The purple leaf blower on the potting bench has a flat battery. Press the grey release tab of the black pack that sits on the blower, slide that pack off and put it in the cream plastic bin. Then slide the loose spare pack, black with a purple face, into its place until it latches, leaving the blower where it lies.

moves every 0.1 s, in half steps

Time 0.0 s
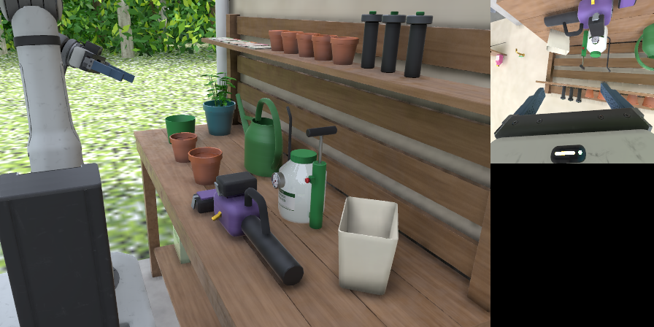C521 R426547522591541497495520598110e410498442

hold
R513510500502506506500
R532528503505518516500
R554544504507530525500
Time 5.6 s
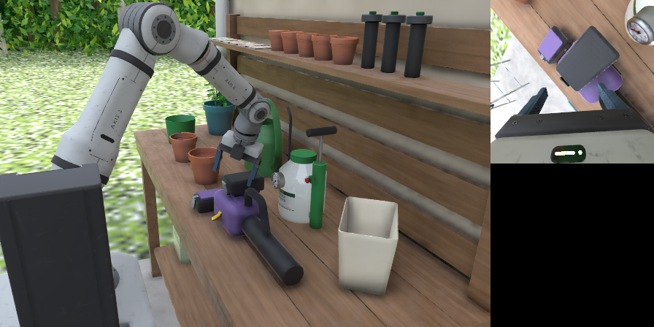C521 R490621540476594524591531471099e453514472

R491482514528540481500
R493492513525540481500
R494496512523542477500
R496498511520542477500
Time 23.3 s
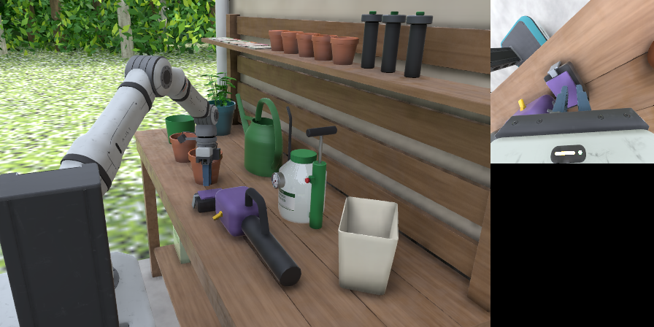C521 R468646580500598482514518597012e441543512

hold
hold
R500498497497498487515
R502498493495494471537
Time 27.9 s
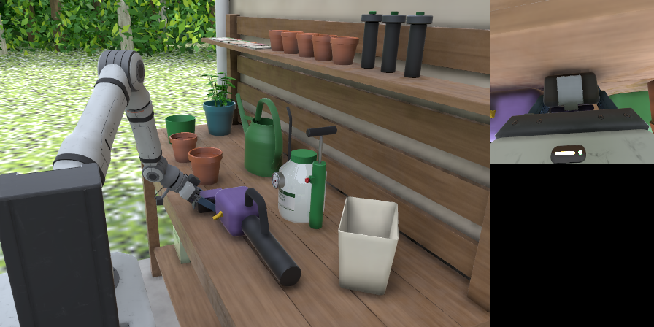C521 R472660573573564525468500595075e424540514

R498486507498504501500
R497470512497508502500
R498454517495520504500
R495448514492530509500
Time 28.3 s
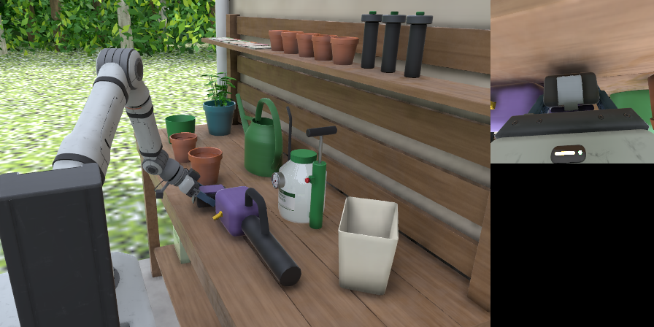C521 R472655575573566517475502597075e423539513

R490454513486536518500
R486464511486538528500
R488474507488536537500
R492480506490530540500
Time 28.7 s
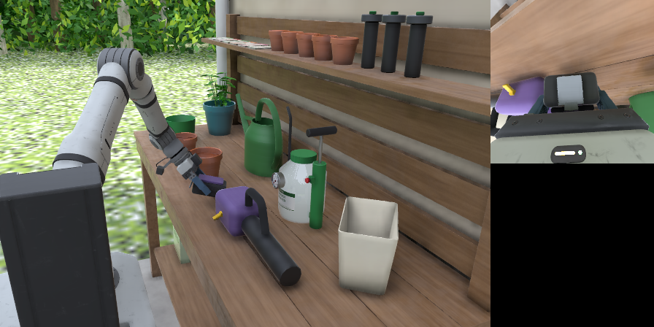C521 R470648577560579492500510599075e425539513

R493486508493524543500
R493488508495522546500
R493490508499518548500
R493490508503516550500
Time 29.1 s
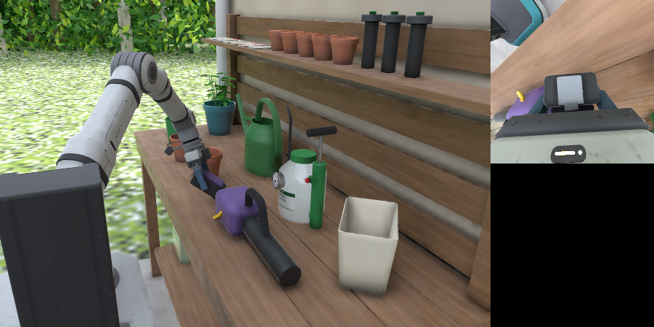C521 R468647579528594481512516598075e433541513

R493492508505512552500
R494492509507510552500
R497494510509508551500
R497494510513508550500
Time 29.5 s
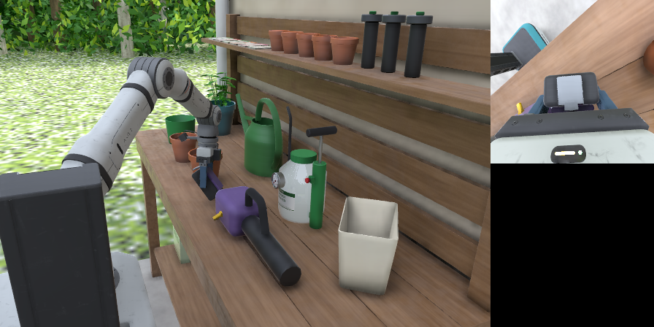C521 R467646581490598484513517598075e444545512

R496496511516506551500
R497496512518506549500
R500500513521506547500
R500504513522506546500
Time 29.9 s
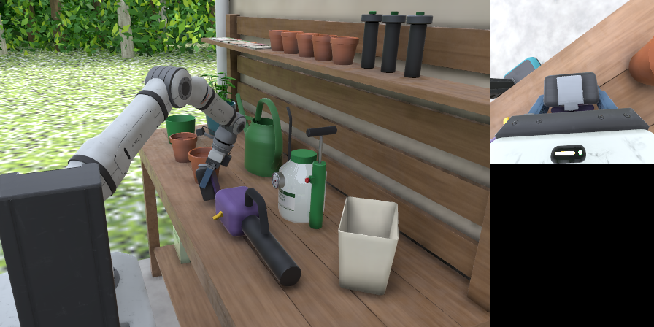C521 R466646583459591495512511599075e454550511

R500508510522504539500
R500514507518504529500
R500518503509504516500
R500516500502502506500
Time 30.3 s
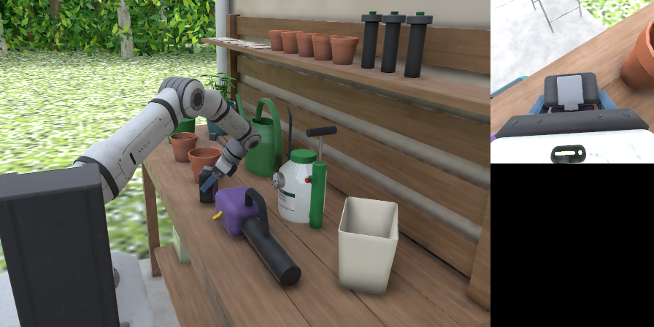C521 R465650586437577509514500599075e461557511

R499508498
R500504497
hold
hold
R500496500
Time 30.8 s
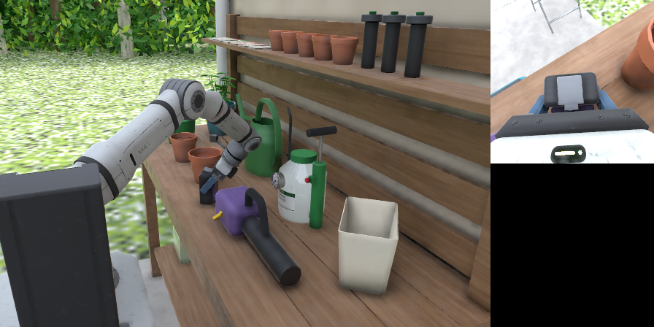C521 R465650586437577509514500599075e461557511

hold
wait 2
R500500500500500500526
hold
hold
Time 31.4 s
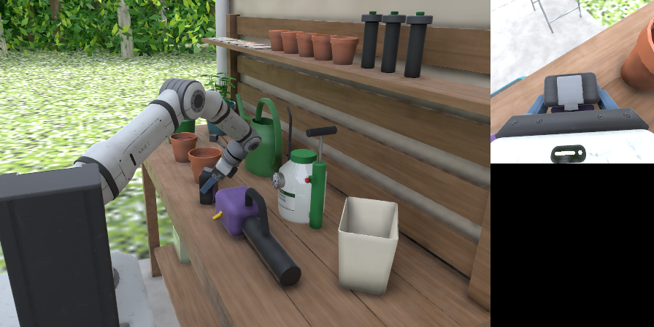C521 R465650586437577509514500599083e461557511

hold
hold
hold
hold
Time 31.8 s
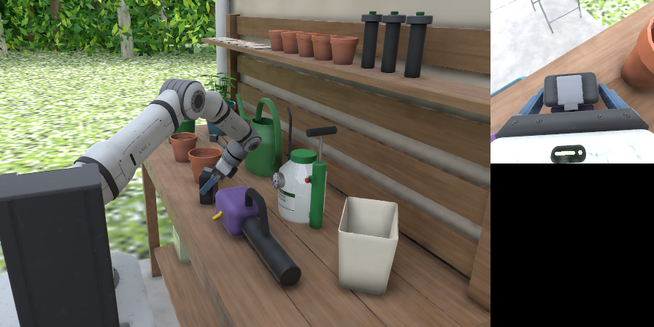C521 R465650586437577509514500599101e461558511

R500500497498500491500
R504502495497500477500
R506500495494500462500
R509498496491500452500
